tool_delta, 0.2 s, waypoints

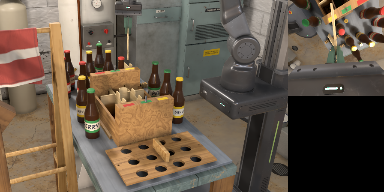R -56 426 1495, -1 100 0, -100 -1 -5, 3. Base. Camera 741, 1 44 90, 100 -3 0

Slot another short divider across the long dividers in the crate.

R579490510500500535497 B500500500
